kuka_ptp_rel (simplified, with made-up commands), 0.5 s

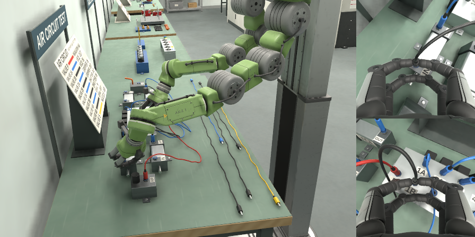R joints -20 -28 80 43 25 -70 99, 567 0 56, 51 27 -81, 48 -88 0, 8, tips 17 -12 130, 18 11 130, -18 5 129, -18 -5 129. L joints 22 31 30 28 67 -103 37, 666 280 59, 28 -50 -82, -88 -48 -1, 7, tips 18 12 130, 18 -12 130, -18 -5 131, -18 5 131. Torso joints 759. Base. Camera 614 1318 709, -12 -89 -44, -99 15 -4

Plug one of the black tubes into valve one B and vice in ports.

R: PTP_REL {A1 -0.33, A2 6.29, A3 0.26, A4 -6.51, A5 1.83, A6 -8.90, A7 4.14}
R: GRIP(0.0)
L: PTP_REL {A1 -2.83, A2 0.56, A3 0.79, A4 0.01, A5 -7.94, A6 -0.58, A7 3.78}
L: GRIP(0.0)
